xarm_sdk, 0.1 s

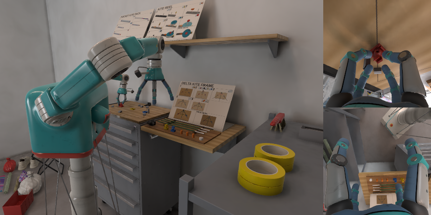R 395 -141 269, 0 0 -100, 0 100 0, 126, tips 0 -73 123, 72 0 123, 0 72 123, -72 0 123. L 88 761 59, -15 -7 -99, 78 -63 -7, 31, tips 0 23 123, 23 0 124, 0 -21 123, -23 0 123. Base. Camera 407 -978 431, 2 97 -24, 100 -2 0
right.set_servo_cartesian([394.7, -140.8, 269.5, -180.0, -0.1, 180.0])
right.set_gripper_position(850)
right.move_thumb(0.0, -72.6, 123.2)
right.move_index(72.4, 0.0, 123.3)
right.move_middle(0.0, 72.4, 123.3)
right.move_ring(-72.4, 0.0, 123.3)
left.set_servo_cartesian([87.9, 760.8, 58.6, -175.7, 8.6, 51.7])
left.set_gripper_position(208)
left.move_thumb(0.0, 22.8, 122.7)
left.move_index(22.7, 0.0, 123.5)
left.move_middle(0.0, -21.5, 122.7)
left.move_ring(-22.7, 0.0, 123.4)
base.move(0.0, 0.0, 0.0)

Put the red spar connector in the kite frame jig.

right.set_servo_cartesian([394.6, -140.7, 269.6, -180.0, -0.1, 180.0])
left.set_servo_cartesian([88.1, 761.0, 73.9, -175.7, 8.6, 51.7])
left.set_gripper_position(247)
left.move_thumb(0.0, 23.4, 122.8)
left.move_middle(0.0, -27.8, 124.5)
left.move_ring(-22.4, 0.0, 123.5)
